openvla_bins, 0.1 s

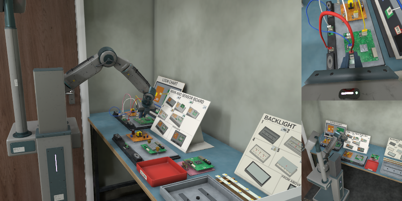R -54 100 1890, -22 64 74, 94 -7 34, 14. Base. Camera 1431, 0 -97 -23

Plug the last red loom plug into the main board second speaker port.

128 128 128 128 128 128 0 128 128 128
